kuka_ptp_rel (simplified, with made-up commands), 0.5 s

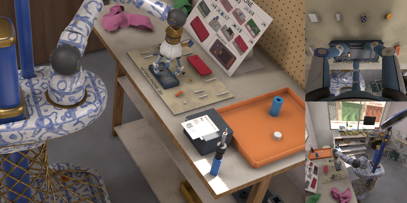R joints 124 -67 85 110 66 88 59, 474 -6 45, -3 0 -100, -40 -92 1, 51, tips 0 -32 145, 29 13 145, -32 18 146. Torso joints 547. Base. Camera -265 -1440 1351, 32 66 -68, 93 -35 10

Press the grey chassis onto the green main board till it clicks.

PTP_REL {A1 0.16, A2 -0.05, A3 0.11, A4 -0.07, A5 0.08, A6 -0.03, A7 -0.06}
GRIP(71.8)
SET_thumb({thumb_x 0.0, thumb_y -9.0, thumb_z 1.0})
SET_index({index_x 12.4, index_y 7.7, index_z 2.0})
SET_middle({middle_x -10.7, middle_y 6.1, middle_z 0.9})
